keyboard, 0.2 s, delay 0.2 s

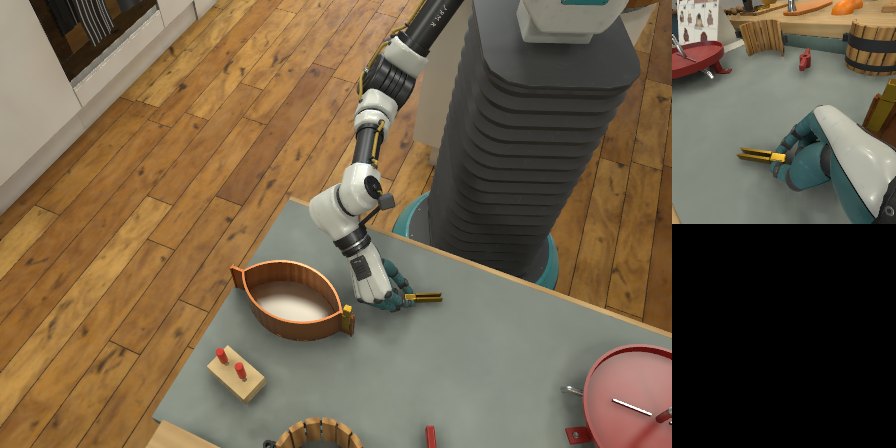R 140 925 492, 68 73 -3, -3 -1 -100, 2, tips 15 33 124, 17 57 126, 6 44 69, -10 40 61, -21 40 56. Base. Camera 940, 0 81 58, 100 0 0

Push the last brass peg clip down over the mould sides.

> a32 r30 w2 k1 q1 j9 x2 middle 0 0 -2 little 0 2 -1
